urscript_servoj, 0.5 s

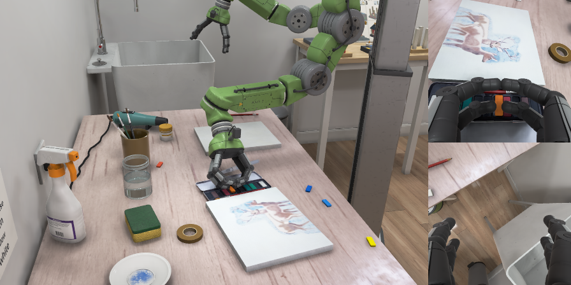R joints 0 -16 79 59 138 131 139, 559 -171 244, 31 10 -95, 95 -8 30, 126, tips 18 -74 147, 18 74 147, -18 74 147, -18 -74 147. L joints 37 -12 31 70 102 101 -26, 274 570 28, -37 63 -69, 79 60 12, 0, tips 18 8 130, 18 -6 130, -18 -12 131, -18 11 131. Torso joints 720. Base. Camera 66 1479 592, 25 -87 -42, -96 -28 0
servoj([-0.0026, -0.2716, 1.3739, 1.0293, 2.4164, 2.2782, 2.4196]) # right
rq_move(0) # right
set_thumb([0.018, -0.074, 0.147]) # right
set_index([0.018, 0.074, 0.147]) # right
set_middle([-0.018, 0.074, 0.147]) # right
set_ring([-0.018, -0.074, 0.147]) # right
servoj([0.6470, -0.2167, 0.5397, 1.2273, 1.7840, 1.7704, -0.4473]) # left
rq_move(255) # left
set_thumb([0.018, 0.008, 0.130]) # left
set_index([0.018, -0.006, 0.130]) # left
set_middle([-0.018, -0.012, 0.131]) # left
set_ring([-0.018, 0.011, 0.131]) # left
set_torso([0.720])
set_base([0.000, 0.000, 0.0000])

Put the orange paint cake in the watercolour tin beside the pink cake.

servoj([0.6434, -0.2203, 0.5357, 1.2276, 1.7845, 1.7687, -0.4372]) # left
set_thumb([0.018, 0.007, 0.130]) # left
set_index([0.018, -0.004, 0.129]) # left
set_middle([-0.018, -0.007, 0.129]) # left
set_ring([-0.018, 0.006, 0.129]) # left
set_base([0.000, 0.000, -0.0002])
